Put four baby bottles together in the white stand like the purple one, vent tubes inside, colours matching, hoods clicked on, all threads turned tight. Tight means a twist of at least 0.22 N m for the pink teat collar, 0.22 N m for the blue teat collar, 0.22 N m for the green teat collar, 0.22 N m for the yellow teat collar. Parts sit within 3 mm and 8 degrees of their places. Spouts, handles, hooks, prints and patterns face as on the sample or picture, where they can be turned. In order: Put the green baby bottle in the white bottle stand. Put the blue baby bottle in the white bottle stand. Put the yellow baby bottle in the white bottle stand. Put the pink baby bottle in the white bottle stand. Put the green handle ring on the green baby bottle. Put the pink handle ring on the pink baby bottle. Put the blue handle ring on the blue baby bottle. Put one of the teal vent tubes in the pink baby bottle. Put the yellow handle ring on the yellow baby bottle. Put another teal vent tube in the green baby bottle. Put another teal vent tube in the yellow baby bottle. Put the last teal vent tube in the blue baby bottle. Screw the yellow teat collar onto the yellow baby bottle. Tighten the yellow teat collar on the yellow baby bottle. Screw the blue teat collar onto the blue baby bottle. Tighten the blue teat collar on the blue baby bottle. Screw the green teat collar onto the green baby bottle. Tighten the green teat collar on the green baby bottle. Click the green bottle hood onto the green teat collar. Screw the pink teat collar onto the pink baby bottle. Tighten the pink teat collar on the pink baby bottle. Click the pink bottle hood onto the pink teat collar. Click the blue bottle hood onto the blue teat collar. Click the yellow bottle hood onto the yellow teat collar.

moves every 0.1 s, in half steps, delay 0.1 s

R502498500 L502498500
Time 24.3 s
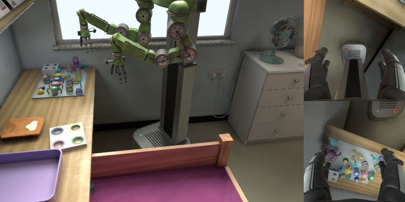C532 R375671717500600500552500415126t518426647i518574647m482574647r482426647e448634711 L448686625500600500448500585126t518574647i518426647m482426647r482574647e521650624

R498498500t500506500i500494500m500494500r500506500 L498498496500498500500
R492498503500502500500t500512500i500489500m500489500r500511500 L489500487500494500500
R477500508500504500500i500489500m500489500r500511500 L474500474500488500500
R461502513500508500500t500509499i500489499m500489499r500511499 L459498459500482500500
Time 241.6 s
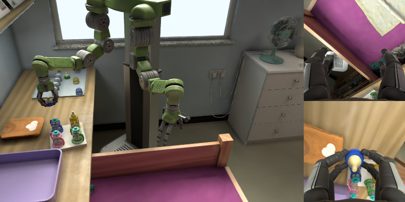C532 R353700560500600500586500551030t519478646i518524646m482523646r482476646e398654622 L529690486500600500442500418126t518574647i518426647m482426647r482574647e501652553

R544488421498462498500
R544490423498462500500
R544494425498462500500
R537510439498468500500
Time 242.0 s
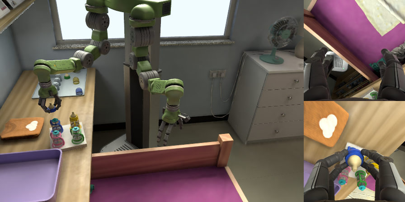C532 R363698542500600500568500573030t519478646i518524646m482523646r482476646e397650611 L529690486500600500442500418126t518574647i518426647m482426647r482574647e501652553

R525526456498478500500
R514532477498488500500
R505526492498492500500
R500514500498478500500
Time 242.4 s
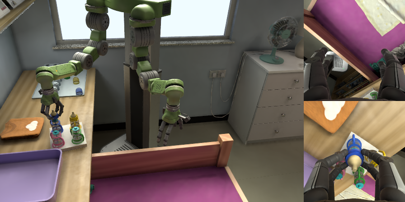C532 R368704534500600501556499583030t519478646i518524646m482523646r482476646e398650604 L529690485500600500442500418126t518574647i518426647m482426647r482574647e501652553

R500504504498456500500
R500498504498426500500
R500498504500402502500
R500498502500392502500
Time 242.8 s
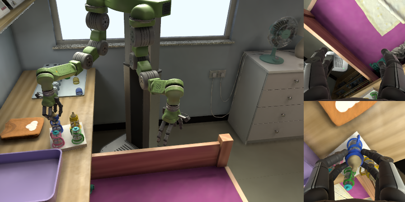C532 R368705533500600500519500598030t519478646i518524646m482523646r482476646e398650604 L529690486500600500442500418126t518574647i518426647m482426647r482574647e501652553

R500498502500390500500
R500498502500388500500i501485495m501486496r501516495
R500498504500388500500
R500498504500390500500
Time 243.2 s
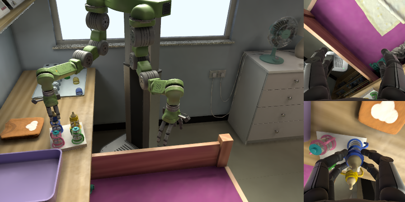C532 R368705533500600500441500581030t519478646i518524646m482523646r482476646e398646604 L529690486500600500442500418126t518574647i518426647m482426647r482574647e501652553

R500498504500394500500
R500500502500414500500
R500500502500438500500i501485495m501486496r501516495
R500498502500466500500i501485495m501486496r501516495
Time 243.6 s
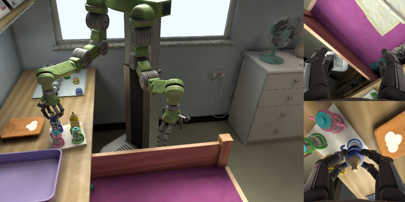C532 R368705534500600500403500524030t519478646i518524646m482523646r482476646e398643605 L529690486500600500442500418126t518574647i518426647m482426647r482574647e501652553

Ri501485495m501486496r501516495
Ri501485495m501486496r501516495
Ri501485495m501486496r501516495
Ri501485495m501486496r501516495
Ri501485495m501486496r501516495
R500498504i501485495m501486496r501516495
R500498506i501485495m501486496r501516495
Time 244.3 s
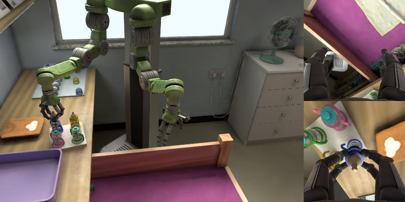C532 R368705533500600500401500515030t519478646i518524646m482523646r482476646e398643604 L529690486500600500442500418126t518574647i518426647m482426647r482574647e501652553

Ri501485495m501486496r501516495
Ri501485495m501486496r501516495
Ri501485495m501486496r501516495
Ri502485495m502486496r502516495
R502504504494500502500i502485495m502486496r502516495e505522512
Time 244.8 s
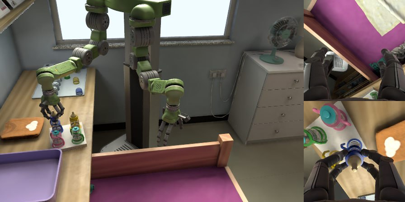C532 R368705534500600500401500515030t519478646i518524646m482523646r482476646e399643605 L529690486500600500442500418126t518574647i518426647m482426647r482574647e501652553

R503510508481500507500i502485495m502486496r502516495e517540539
R503512512473500512500i502485495m502486496r502516495e527544562
R503508512469500514500i502485495m502486496r502516495
R503508510475500512500i502485495m502486496r502516495
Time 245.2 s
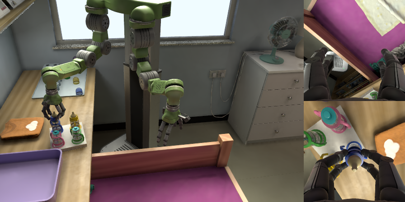C532 R368707534495599489401497515030t519478646i518524646m482523646r482476646e402649612 L529690485500600500442500418126t518574647i518426647m482426647r482574647e501653553

R502506506i502485495m502486496r502516495
R498504498i502485495m502486496r502516495
R497502492502500498500i502485495m502486496r502516495
R497502492510500495500i502485495m502486496r502516495
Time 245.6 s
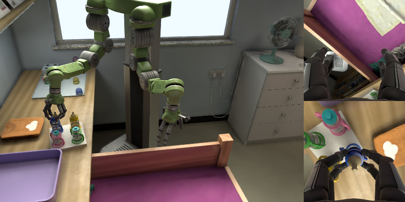C532 R368708535490597478401493516030t519478646i518524646m482523646r482476646e405653619 L529690486500600500442500418126t518574647i518426647m482426647r482574647e501653553

R496502496523500490500i502485495m502486496r502516495
R498504498527500486500i502485495m502486496r502516495
R498508500525500488500i502485495m502486496r502516495
R500508504519500491500i502485495m502486496r502516495
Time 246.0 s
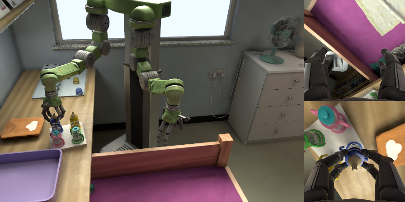C532 R368709534498600494401499515030t519478646i518524646m482523646r482476646e401649610 L529690486500600500442500418126t518574647i518426647m482426647r482574647e501653553

R500502504i502485495m502486496r502516495
Ri502485495m502485495r502516495
Ri502485495m502485495r502516495
Ri502485495m502485495r502516495
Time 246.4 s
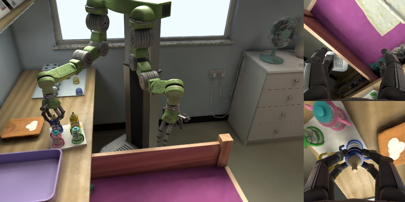C532 R368710534500600500401500515029t519478646i518524646m482523646r482476646e398646605 L529690486500600500442500418126t518574647i518426647m482426647r482574647e501653553

Ri502485495m502485495r502516495
Ri502485495m502485495r502516495
R500500502i502485495m502485495r502516495
Ri502485496m502486496r502516495
R502504504i502485496m502486496r502516495
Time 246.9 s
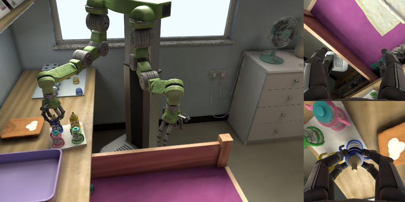C532 R368710534500600500401500515029t519478646i518524646m482523646r482476646e398646605 L529690486500600500442500418126t518574647i518426647m482426647r482574647e501653553

R502510504i502485495m502485495r502516495
R502512504500516500500t499509497i502485495m502485495r502516495
R502510506500544500500i502485495m502485495r502516495
R500510504500572500500i502485495m502485495r502515495
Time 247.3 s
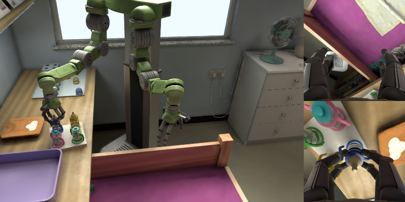C532 R368711534500600499401500516029t519478646i518523646m482523646r482476646e399647605 L529690486500600500442500418126t518574647i518426647m482426647r482574647e501653553

R500510504500596498500i502485495m502485496r502515495
R502510506500608498500i502485496m502485496r502515495
R502510506502612498500i502486496m502485496r502515496
R502510504502614498500i502486496m502485496r502515496
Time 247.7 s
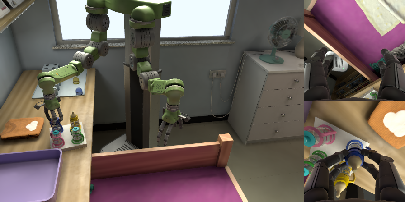C532 R368711534500600499433501574029t518478646i518523646m482524646r482476646e399650605 L529690486500600500442500418126t518574647i518426647m482426647r482574647e501653553

R502510504500614500500i502485496m502485496r502515496
R502510506500614500500i502485496m502485496r502515495
R502510506500614498500i502485496m502485496r502515495
R502510504500614498500i502485496m502485496r502515495
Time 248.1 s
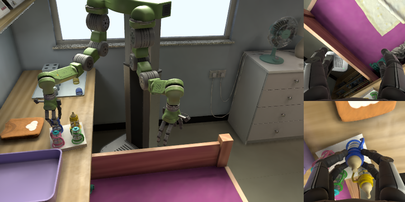C532 R367711534499600499509501600029t518478646i518523646m482524646r482476646e398653605 L529690486500600500442500418126t518574647i518426647m482426647r482574647e501653553

R502510504502614500500i502486496m502485496r502515495
R502510504502614500500i502485496m502485496r502515495
R502510504500612498500i502485496m502485496r502515496
R502510504500612498500i502485496m502485496r502515496
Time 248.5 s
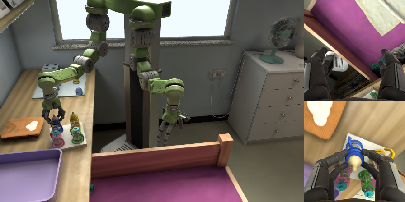C532 R367711534499600500579501561029t518478646i518523646m482524646r482476646e398656604 L529690486500600500442500418126t518574647i518426647m482426647r482574647e501653553

R502510504500614500500i502485496m502485496r502515496
R502510504500614500500i502486496m502485496r502516495e502512500
R502510504500614498500i502486496m502485496r502516495e500508500
R502510504500612498500i502486496m502486496r502516495
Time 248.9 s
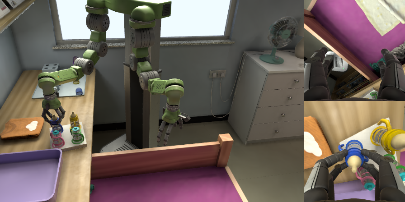C532 R368711534499600500599500483029t518478646i518523646m482523646r482476646e398659604 L529690486500600500442500418126t518574647i518426647m482426647r482574647e501653553

R500510504500614500500i502486496m502486496r502515495
R500510504500614500500i502486496m502486496r502515495
R502510504500614500500i502486496m502486496r502515495
R500510504500612498500i502486496m502485496r502515496
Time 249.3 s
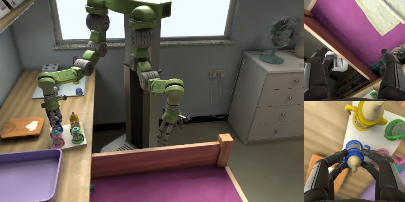C532 R368712534500600500555500416029t518478646i518523646m482523646r482476646e398661604 L529690486500600500442500418126t518574647i518426647m482426647r482574647e501653553

R500510504500614498500i502486496m502485496r502515496
R500510504500614500500i502486496m502486496r502515496
R500510504500614500500i502486496m502486496r502515495
R500508504500604500500i502486496m502486496r502515495
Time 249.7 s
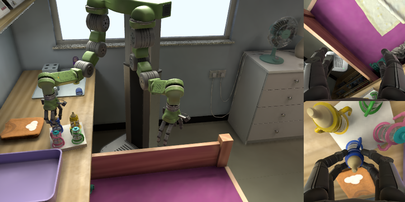C532 R368712534500600500476499403029t518478646i518523646m482523646r482476646e398664604 L529690486500600500442500418126t518574647i518426647m482426647r482574647e501653553

R500508504500588500500i502486496m502485496r502515495
R500506504500562500500i502486496m502485496r502515496
R500500504500530498500i502486496m502485496r502515496
R500498504i502486496m502485496r502515496
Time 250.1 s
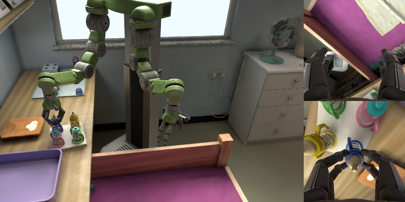C532 R368712534500600499423499436029t518478646i518523646m482524646r482476645e398666603 L529690486500600500442500418126t518574647i518426647m482426647r482574647e501653553

R500498502500502500500i502486496m502485496r502516495
Ri502486496m502485496r502516495
Ri502486496m502485496r502516495
R500500504i502486495m502485495r502516495
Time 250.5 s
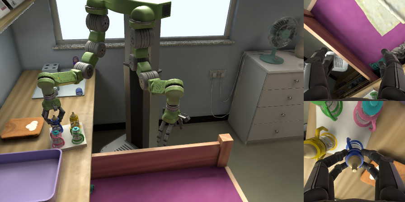C532 R368711534500600500421500439030t518478646i518523646m482524646r482476646e398666603 L529690486500600500442500418126t518574647i518426647m482426647r482574647e501653553

Ri502485495m502485495r502516495
Ri502485495m502485495r502516495
Ri502486496m502485495r502516495
Ri502486496m502485496r502516495
Ri502486496m502485496r502516495
Ri502486496m502485496r502516495
Ri502486496m502485495r502516495
Rt500507498i502489497m502489497r502512497
Rt500502499i501496499m501496499r501504499
R500498504t500499500i500501500m500501500r500499500
Rt500499500i500501500m500501500r500499500
R498498502500496500500t500498500i500502500m500502500r500498500
R500498502500484500500t500498500i500502500m500502500r500498500
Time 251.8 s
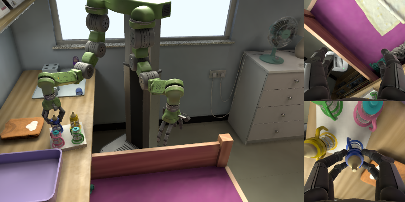C532 R368711534500600500421500439033t519476646i518525646m482525646r482474646e398666603 L529690486500600500442500418126t518574647i518426647m482426647r482574647e501653553

R500498502500464500500t500496500i500504500m500504500r500496500
R500498504500434500500
R500498504500408500500i500502500
R500498502500394500500t500498500r500499500
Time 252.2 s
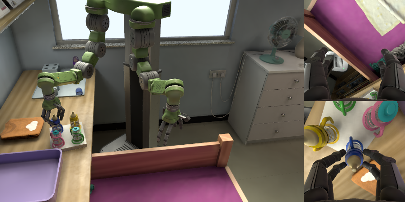C532 R367711534500600500440500420040t519473646i518528646m482528646r482471646e398665603 L529690486500600500442500418126t518574647i518426647m482426647r482574647e501653553

R500496502500390500500
R500496502500390500500i500501500
R500498504500388500500t500499500m500501500
R500500502500388500500
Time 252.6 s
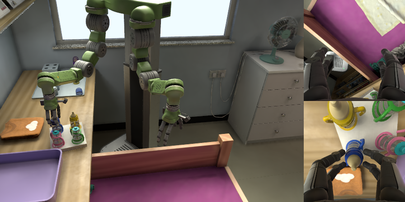C532 R367711534500600500515500401042t519471646i518529646m482529646r482470646e398663604 L529690486500600500442500418126t518574647i518426647m482426647r482574647e501653553

R500498502500388500500
R502498502500388500500
R500498502500388500500
R500498502500388500500
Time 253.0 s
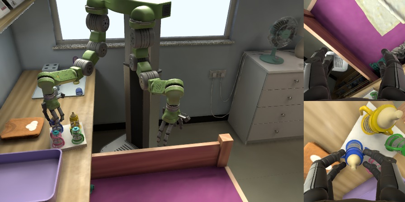C532 R367711534500600500589500453044t519470646i518530646m482530646r482470646e398661604 L529690486500600500442500418126t518574647i518426647m482426647r482574647e501653553

R500498504500388500500
R500498504500388500500
R500498502500390500500
R500498502500390500500
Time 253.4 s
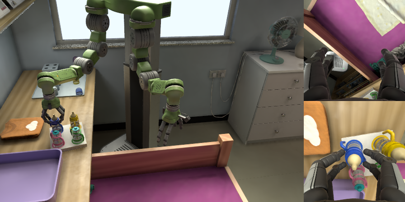C532 R367711534500600500594500533044t519470646i518530646m482530646r482470646e398658604 L529690486500600500442500418126t518574647i518426647m482426647r482574647e501653553

R502498504500388500500
R500498504498388500500
R500498502498388500500
R500498502500388500500
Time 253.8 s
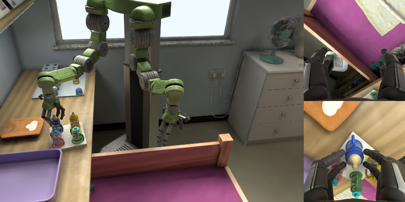C532 R368711534500600500549500587044t519470646i518530646m482530646r482470646e398655605 L529690486500600500442500418126t518574647i518426647m482426647r482574647e501653553

R502498502500388500500
R500498502500388500500
R500498504500390500500
R500496504500388500500
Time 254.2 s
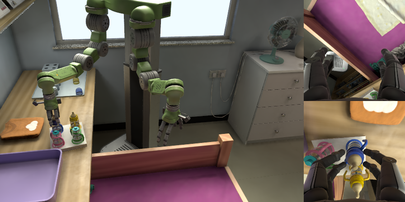C532 R367711534500600500460500592044t519470646i518530646m482530646r482470646e398652605 L529690486500600500442500418126t518574647i518426647m482426647r482574647e501653553

R500498502498388500500
R500498502498390500500
R500498504500398500500
R500498504500420500500
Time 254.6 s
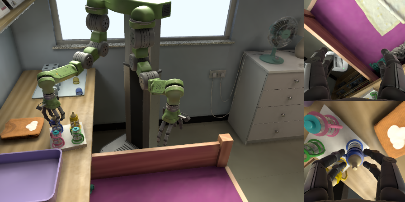C532 R367710534500600500406500534044t519470646i518530646m482530646r482470646e398649605 L529690486500600500442500418126t518574647i518426647m482426647r482574647e501653553

R500498502500448500500
R500498502500474500500
hold
hold
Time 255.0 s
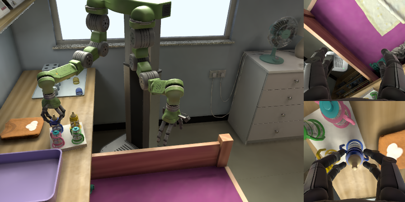C532 R367710534500600500400500501044t519470646i518530646m482530646r482470646e398647605 L529690486500600500442500418126t518574647i518426647m482426647r482574647e501653553

hold
hold
R500498502
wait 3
R500496502t500505500i500495500m500495500r500505500
R500494502t500510500i500489500m500489500r500510500
Rt500511500i500489500m500488500r500511500
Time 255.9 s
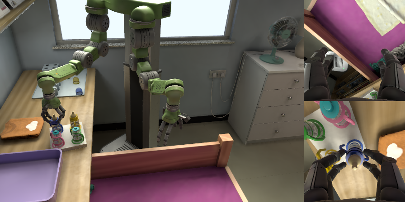C532 R367710534500600500400500501043t519470646i518530646m482530646r482470646e398647605 L529690486500600500442500418126t518574647i518426647m482426647r482574647e501653553

R500498504m500492500
R500500504t500506498i500490497m500489496r500511497
R500502504t500514494i500477490m500475489r500524490
R502510504t500520490i500470484m500467483r500532484
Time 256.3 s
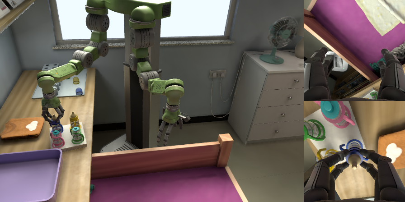C532 R367709534500600500400500501024t519480646i518520646m482522647r482478647e398647605 L529690486500600500442500418126t518574647i518426647m482426647r482574647e501653553

R502518506t500522489i500466482m500464481r500536481
R503526508t499524487i500463478m500460477r500540477
R503532508500504500500t499526486i500459475m500457474r500544474
R503534508500518498500i500459474
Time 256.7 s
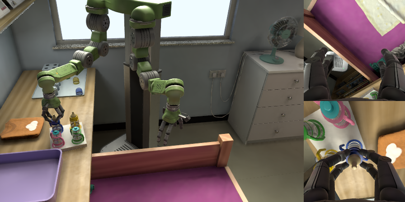C532 R367710534500600499400500501020t520484644i518519646m482521646r482478646e398647605 L529690486500600500442500418126t518574647i518426647m482426647r482574647e501653553

R503534508502536498500r500543474
R503534508502566496500
R503534508500594496500
R503534508500608496500
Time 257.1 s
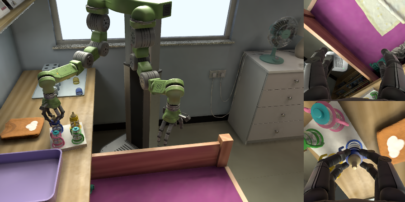C532 R367710534499600499404499528019t520484644i518519646m482521646r482478646e398649605 L529690486500600500442499418126t518574647i518426647m482426647r482574647e501653553

R503534508500612498500
R505534508500614498500
R505534508500614498500
R504534506500612496500
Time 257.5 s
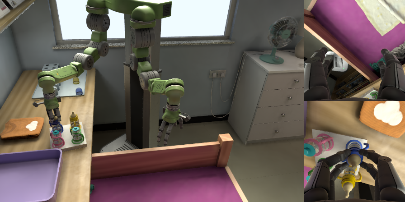C532 R367710534499600499454500589019t520484644i518519646m482521646r482478646e398652605 L529690486500600500442499418126t518574647i518426647m482426647r482574647e501653553

R504534506500612496500
R504534506500614498500
R504534506500614500500
R504534504500614500500
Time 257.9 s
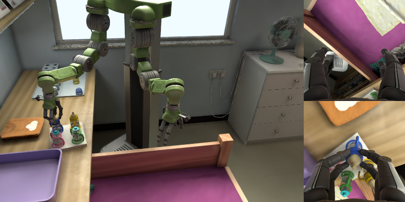C532 R367710534500600500533500594019t520484644i518519645m482521646r482478646e398655604 L529690486500600500442499418126t518574647i518426647m482426647r482574647e501653553

R504534504500614498500
R502534504500612498500
R502532504500612500500
R502532504502612500500
